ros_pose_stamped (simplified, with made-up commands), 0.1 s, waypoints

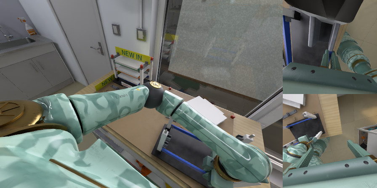R 324 -298 411, 0 0 -100, 0 -100 0, 110. L 295 -126 140, 0 0 -100, -100 -8 0, 7. Base. Head 34 45. Camera 100 46 641, 58 40 -71, 57 -82 0
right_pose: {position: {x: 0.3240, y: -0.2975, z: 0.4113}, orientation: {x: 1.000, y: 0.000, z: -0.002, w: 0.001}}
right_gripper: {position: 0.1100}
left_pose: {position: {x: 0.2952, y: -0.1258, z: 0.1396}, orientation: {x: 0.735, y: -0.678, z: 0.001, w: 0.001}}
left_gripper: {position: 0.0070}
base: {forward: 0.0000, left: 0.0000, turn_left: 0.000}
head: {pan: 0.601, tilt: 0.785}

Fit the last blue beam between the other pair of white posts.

right_pose: {position: {x: 0.3234, y: -0.2974, z: 0.4112}, orientation: {x: 1.000, y: 0.000, z: 0.000, w: 0.000}}
left_pose: {position: {x: 0.2970, y: -0.1263, z: 0.1292}, orientation: {x: 0.735, y: -0.678, z: 0.002, w: 0.001}}
left_gripper: {position: 0.0000}
